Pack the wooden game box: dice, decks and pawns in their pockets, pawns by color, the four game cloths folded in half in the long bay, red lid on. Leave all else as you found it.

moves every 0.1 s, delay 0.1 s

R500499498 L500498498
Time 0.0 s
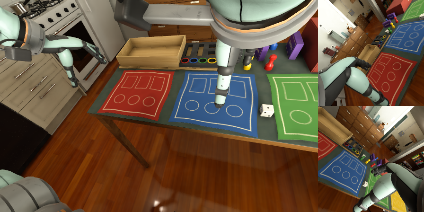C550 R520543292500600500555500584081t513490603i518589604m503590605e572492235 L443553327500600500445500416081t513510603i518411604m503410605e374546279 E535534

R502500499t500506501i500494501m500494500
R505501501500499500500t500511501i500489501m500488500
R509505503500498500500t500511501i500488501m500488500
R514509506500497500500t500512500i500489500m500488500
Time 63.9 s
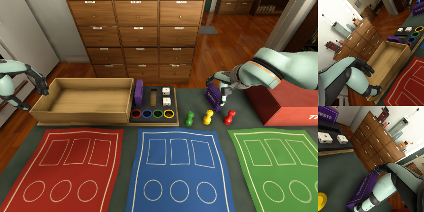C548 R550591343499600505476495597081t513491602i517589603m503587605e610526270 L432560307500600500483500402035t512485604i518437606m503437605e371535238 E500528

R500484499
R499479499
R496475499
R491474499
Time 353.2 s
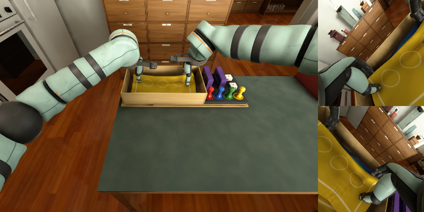C548 R527590363500599490502510599042t513512604i517566606m504566605e577529289 L481591368500600506498506400027t513481604i518441605m504441605e428562290 E500528

Lt500499500
Rt500498500i500502500m500502500 Lt500503500i500497500m500497500
R500497499 L500497499t500504500i500496500m500496500
R500495501501500500500 L500495500501500500500i500496500
R500493502503500500500 L500492501502500500500
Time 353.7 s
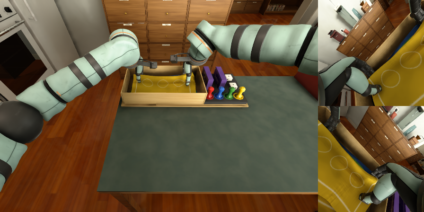C548 R527590363500599490502510599043t513511604i518567605m504567605e576529289 L482591368500600506498506400033t513483604i518438606m504438606e428562290 E500528

R500491503504500500500 L500489502502500500500
R501488503504501500500 L500486502502500499500
R501486502505501500500 L500485501
R500486501504500500500 L500485500
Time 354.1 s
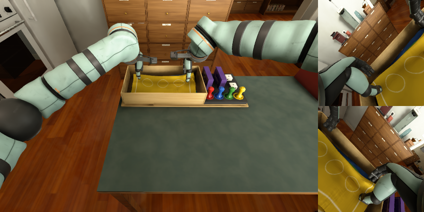C548 R527586365500600495502505600044t513511604i518567605m504568605e577527288 L482586370501600509498509400035t513485604i518437606m504437606e428560291 E500528

R500486500504500500500 L500485499
R500486499504500500500 L500484497
R500485498503500500500 L499485495
R500485496502500500500 L499486493
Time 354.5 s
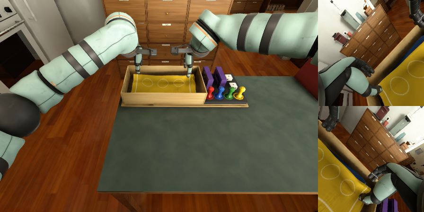C548 R527581366500600501502499600044t513511604i518567605m504568605e578525287 L482580369501600509498509400035t513485604i518437606m504437606e429557291 E500528

R500487494502500500500 L499486491499500501500
R500488492 L500488489
R500488490501500500500 L501489488499500500500
R500489490 L500489488
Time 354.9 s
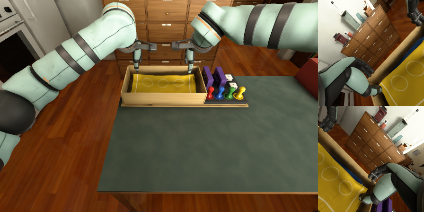C548 R527576363500600504502496600044t513511604i518567605m504568605e579521285 L481576366500600508498508400035t513485604i518437606m504437606e427555291 E500528

R500489490 L499489489499500500500
R500490491 L500491490498500500500
R500492492 L500492491
R500494494501500500500 L500493493
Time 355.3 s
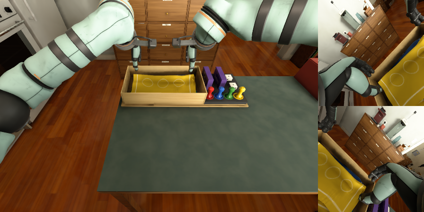C548 R527572360500600504502496600044t513511604i518567605m504568605e582518284 L482572362500600506498506400035t513485604i518437606m504437606e426554291 E500528

R500495496 L500495495
hold
hold
hold
R500498498 L499497496
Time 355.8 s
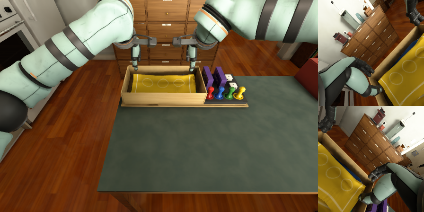C548 R527571359500600505502495600044t513511604i518567605m504568605e583517283 L482571360500600505498505400035t513485604i518437606m504437606e425553291 E500528

R500497497 L498495491
R501495495499500500500 L496492484
R501493494 L494490477500499500500
R502492493499499499500 L492489472
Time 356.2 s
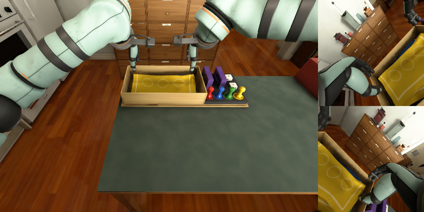C548 R528570358500600504502496600044t513511604i518567605m504568605e583516282 L480569356500600506498506400035t513485604i518437606m504437606e422552290 E500528

R502491493498499499500 L491490468499499500500
R502491493 L491492466
R502491493499500500500 L491494466500500500500
R502492493498499500500 L490495466
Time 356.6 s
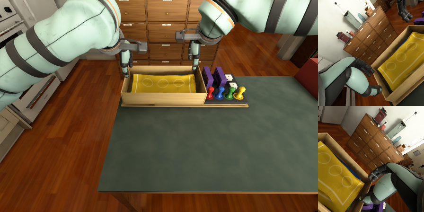C548 R529567355500600502501498600044t513511604i518567605m504568605e584514281 L477566342500600506499506400035t513485604i518437606m504437606e414550287 E500528

R502492493 L489496466
R503491493499500500500 L489496466500500500500
R503491492499500500500 L490496465
R502491492 L490496465
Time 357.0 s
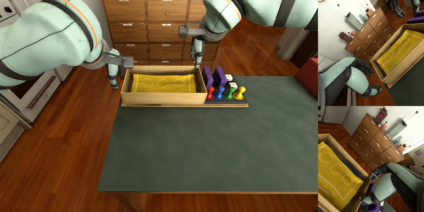C548 R530563353500600500501500600044t513511604i518567605m504568605e586513279 L472565328501600508499508400035t513485604i518437606m504437606e404547282 E500528

R502492492 L490496466
R502492492 L490497466500500500500
R503492493 L490497466
R502492493 L491496469
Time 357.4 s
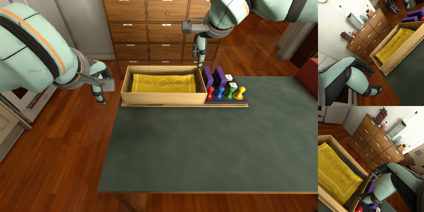C548 R531560350500600500500500600044t513511604i518567605m504568605e588511278 L467564313501600508499508400035t513485604i518437606m504437606e396541277 E500528

R502493494 L493496473500500500500
R502495495 L495497481
R501496497 L497498489
L499498494
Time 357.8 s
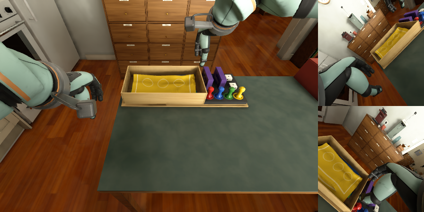C548 R531559348500600500500500600044t513511604i518567605m504568605e589509276 L464563304501600509499509400035t513485604i518437606m504437606e391536272 E500528

hold
hold
hold
B500497500
B501491500
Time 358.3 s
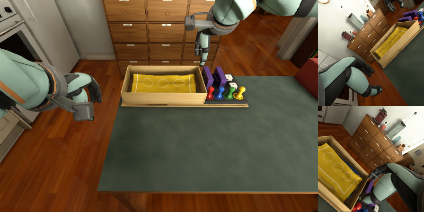C548 R531558348500600500500500600044t513511604i518567605m504568605e589509276 L464563303501600508499508400035t513485604i518437606m504437606e390536271 E500528

B501484500
B501478500
B502472500
B503466500
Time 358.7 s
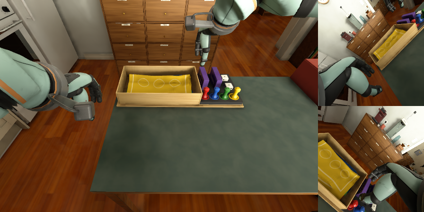C548 R532558348501600500500500600044t513511604i518567605m504568605e590509276 L465563303501600508499508400035t513485604i518437606m504437606e391536271 E500528

B503461500
B503456500
R502499498 B503451500
B504446500
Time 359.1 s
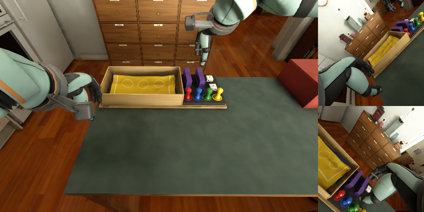C548 R531558348501600500500500600044t513511604i518567605m504568605e590509276 L464563303501600508499508400035t513485604i518437606m504437606e391536271 E500528

B504442500
B504438499
B504435499
B505433500
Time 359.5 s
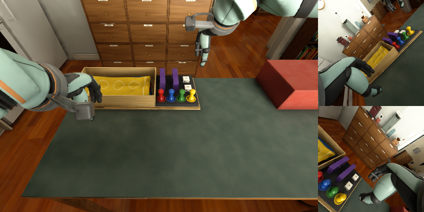C548 R532558348501600500500500600044t513511604i518567605m504568605e590509276 L464563303501600508499508400035t513485604i518437606m504437606e391536271 E500528

B505431500
L501499499 B505429500
B505427500
B505428500
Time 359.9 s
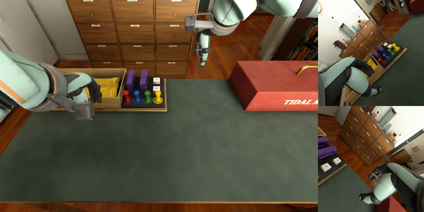C548 R531558348501600500500500600044t513511604i518567605m504568605e590509276 L464563303501600508499508400035t513485604i518437606m504437606e391536271 E500528

B505428500
B505429500
B505430500
B504432499
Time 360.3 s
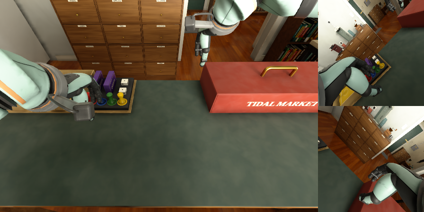C548 R531558348500600500500500600044t513511604i518567605m504568605e589509276 L464563303501600508499508400035t513485604i518437606m504437606e390536271 E500528

B504434499
B504437500
B504441500
B504445500
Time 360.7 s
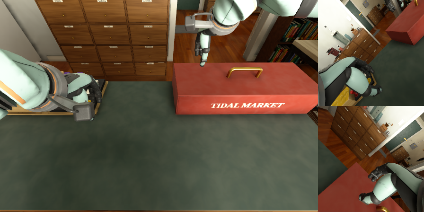C548 R531558348500600500500500600044t513511604i518567605m504568605e589509276 L464563303500600508499508400035t513485604i518437606m504437606e390536271 E500528

B504449500
B503454500
B503460500
B503465500
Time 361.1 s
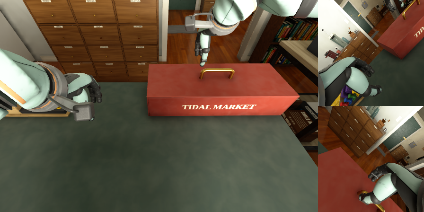C548 R531559348500600500500500600044t513511604i518567605m504568605e589509276 L464563303500600508499508400035t513485604i518437606m504437606e390536271 E500528

B502471500
B501476500
B501483500
B501489500
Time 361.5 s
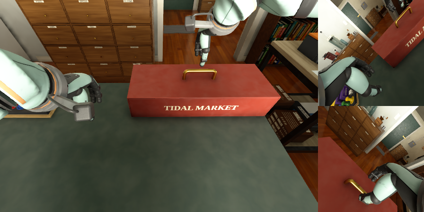C548 R531559348500600500500500600044t513511604i518567605m504568605e589509276 L464563303500600508499508400035t513485604i518437606m504437606e390536271 E500528

hold
hold
hold
hold
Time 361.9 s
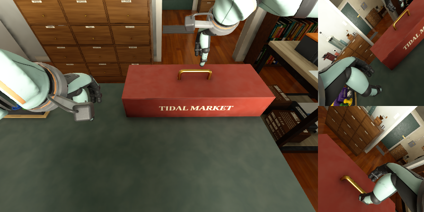C548 R531559348500600500500500600044t513511604i518567605m504568605e589509276 L464563303500600508499508400035t513485604i518437606m504437606e390536271 E500528

hold
hold
hold
hold
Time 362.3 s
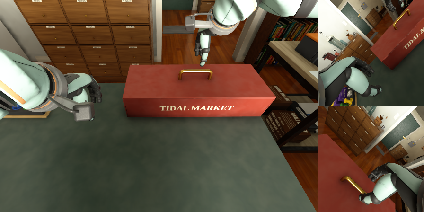C548 R531558348500600500500500600044t513511604i518567605m504568605e589509276 L464563303501600508499508400035t513485604i518437606m504437606e390536271 E500528

R500500499t500503500i500498500m500498500
R500502499t500504500m500499500
R500506500t501515498i500491499m500496499
R499509500t500503500i500497500m500497500
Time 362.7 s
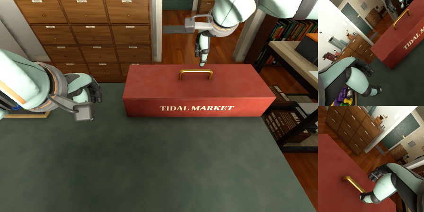C548 R531560348500600500500500600040t513514604i518566605m504566605e589510276 L464563303501600508499508400035t513485604i518437606m504437606e391536271 E500528

R499511500500499500500t501510499i500493499m500496500
R499513500t500495501i500502500m500499501
R500513500
R500513500501500501500
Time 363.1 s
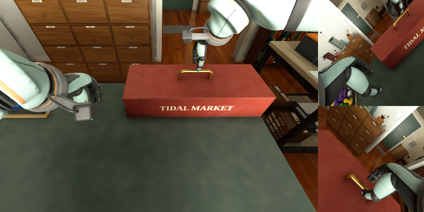C548 R531565348501600500499500600030t513520604i518561605m504563605e589512278 L464563303501600508499508400035t513485604i518437606m504437606e391536271 E500528

R500512500
R501510499
R501507498
R500504499
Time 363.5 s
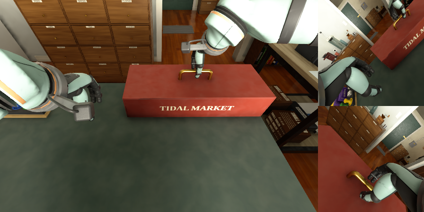C548 R531571349500600500499500600035t513515604i518563605m504563605e590515279 L464563303501600508499508400035t513485604i518437606m504437606e391536271 E500528

hold
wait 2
Rt500505500i500496500m500495500
hold
Rt500505500m500494500
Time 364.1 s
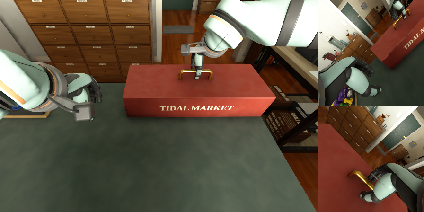C548 R531572349500600500500500600034t513516604i518562605m504563606e590515279 L464563303501600508499508400035t513485604i518437606m504437606e391536271 E500528

Rt500504500i500496500m500494500
Rt500504500m500494500
Rt500504500i500496501m500494500
Rt500504500i500496501m500494500
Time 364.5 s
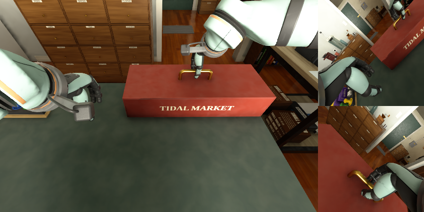C548 R531572349500600500500500600022t513522605i518557605m504555606e590515279 L464563303501600508499508400035t513485604i518437606m504437606e391536271 E500528

Rt499504500i500495500m500494500
Rt499504500i500493500m500494500
Rt500504500i500493500m500494500
Rt500505500i500494500m500494500
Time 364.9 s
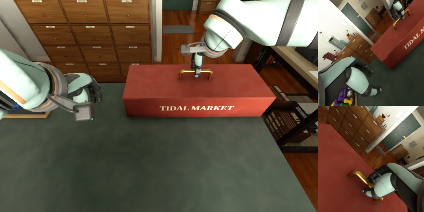C548 R531572349500600500500500600011t513526605i518552606m504548606e590515279 L464563303501600508499508400035t513485604i518437606m504437606e391536271 E500528

Rt500505500i500493499m500499499
Rt500505500i500494499
Rt501513495i499490496m500493496
Rt503527487i498482491m501487494
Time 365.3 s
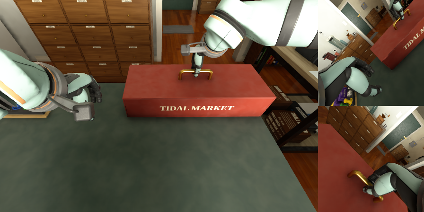C548 R531572349500600500500500600004t513530605i518546606m504546606e590515279 L464563303501600508499508400035t513485604i518437606m504437606e391536271 E500528

Rt506536477i498475484m501484491
Rt505533479i498477486m500487493
hold
hold
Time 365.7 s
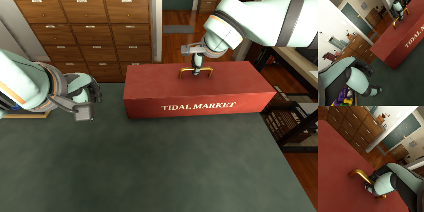C548 R531572349500600500500500600000t512537602i518541604m504539603e590515279 L464563303501600508499508400035t513485604i518437606m504437606e391536271 E500528

Rt506528482i498479488m501490494
Rm501489494
R501496498
Ri498478487
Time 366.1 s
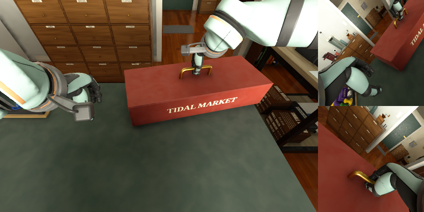C548 R531572349500600500499500600000t512538602i518542604m504539603e590515279 L464563303501600508499508400035t513485604i518437606m504437606e390536271 E500528

hold
hold
R500496498t506529481
R500494498
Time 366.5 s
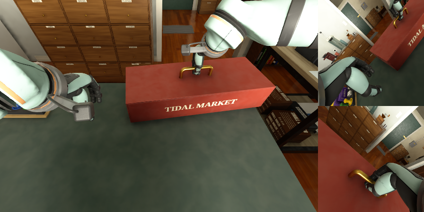C548 R531572349500600500500500600000t512538602i518542604m504538603e590515279 L464563303501600508499508400035t513485604i518437606m504437606e391536271 E500528

R500490499m501489493
R500487499
R500484498
R500482498
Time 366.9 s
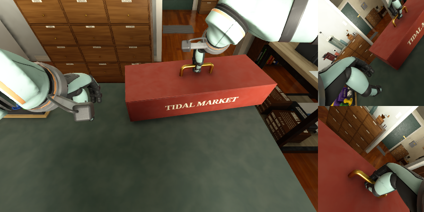C548 R531569349500600500500500600000t512538602i518542604m504538603e590514278 L464563303501600508499508400035t513485604i518437606m504437606e391536271 E500528

R500482499
R500483499i498478488
R500483499
R500483498
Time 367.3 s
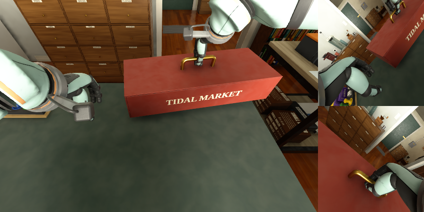C548 R531563349500600500500500600000t512538602i518542604m504538603e589511277 L464563303501600508499508400035t513485604i518437606m504437606e391536271 E500528

R500483498i498477487m501489493
R501483498500500499500
R500483499
R500483499
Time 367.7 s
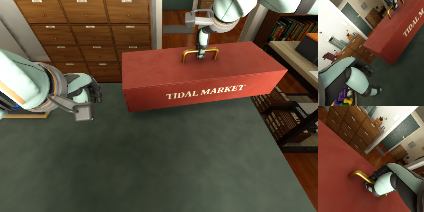C548 R531556348500600500500500600000t512538602i518542605m504537603e589509276 L464563303501600508499508400035t513485604i518437606m504437606e391536271 E500528

R500485499
R500486498
R500489498
R501493498
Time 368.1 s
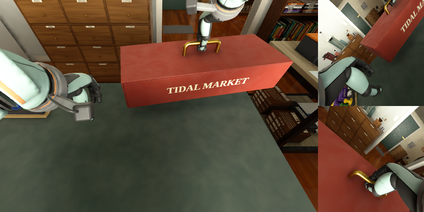C548 R531551349500600500499500600000t512538602i518542605m504537603e588507275 L464563303501600508499508400035t513485604i518437606m504437606e391536271 E500528

R501496499
hold
hold
R500497498
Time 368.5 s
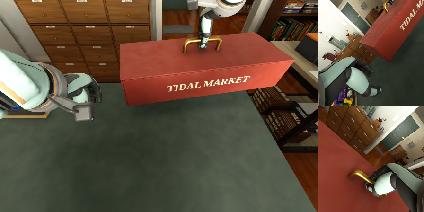C548 R531550349500600500499500600000t512538602i518542605m504537603e587506275 L464563303501600508499508400035t513485604i518437606m504437606e391536271 E500528

hold
hold
Rt505530481i498478487m501488492
R500498498
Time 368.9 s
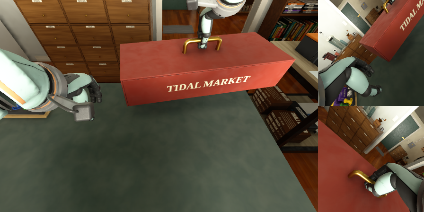C548 R531550348500600500499500600000t512538602i518542605m504537603e588506275 L464563303501600508499508400035t513485604i518437606m504437606e391536271 E500528

hold
hold
hold
hold
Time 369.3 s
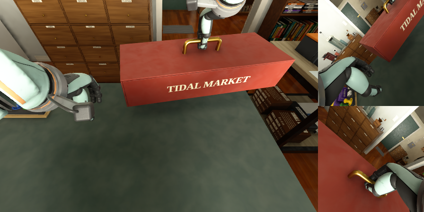C548 R531550348500600500500500600000t512538602i518541605m504537603e588506275 L464563303501600508499508400035t513485604i518437606m504437606e391536271 E500528

R500497499500501500500
R500497498500502500500
R501497498500502500500
R501497498500503500500
